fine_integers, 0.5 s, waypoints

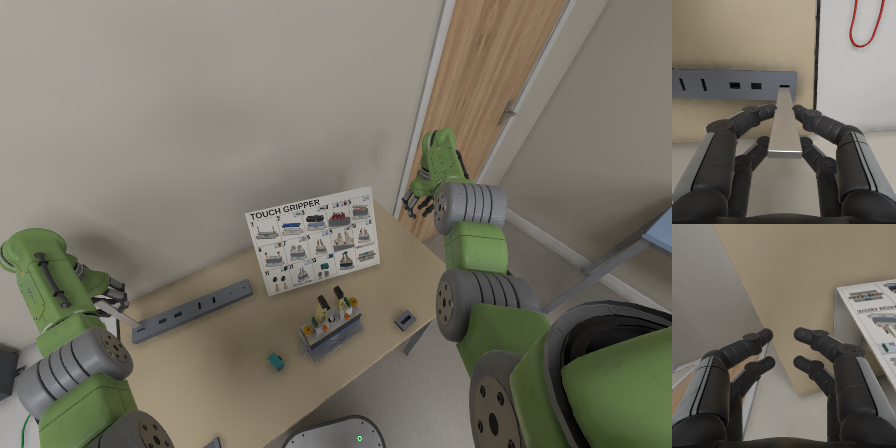R 663 -420 202, 0 0 -100, -1 100 0, 22, tips 18 -19 146, 18 19 147, -18 19 146, -18 -19 146. L 535 513 153, 0 0 -100, -25 97 0, 14, tips 18 15 146, 18 -15 146, -18 -4 145, -18 6 145. Base. Camera 113 -16 817, 66 -14 -74, -21 -98 0
66304,-42002,20171,-106,31387,-75,2188,1842,-1909,14649,1842,1879,14670,-1842,1868,14619,-1842,-1877,14619,53489,51336,15327,-4031,31130,-12,1370,1806,1481,14562,1842,-1489,14568,-1842,-369,14532,-1842,607,14544,0,0,0

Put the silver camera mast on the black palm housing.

66289,-42051,20173,-106,31374,-56,2183,1842,-1904,14652,1842,1930,14656,-1842,1877,14614,-1842,-1888,14614,50723,33438,18496,-4494,31070,53,0,1813,-579,13539,1842,1580,12937,-1842,2502,12639,-1842,-2269,12754,-16,-4,-2
